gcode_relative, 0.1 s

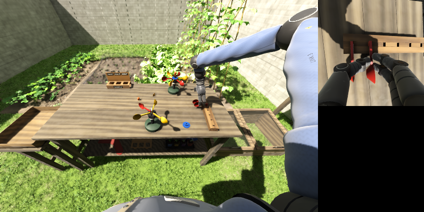R 795 -405 887, -22 -23 -95, -97 17 18, 0, tips 0 -11 176, 15 12 177, -15 11 178. Base. Camera 140 -11 1509, 71 -3 -70, -5 -100 0

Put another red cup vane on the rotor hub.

G91 G1 X-2.3 Y2.5 Z13.5 A0.1 B-0.1 C0.5 S0.0
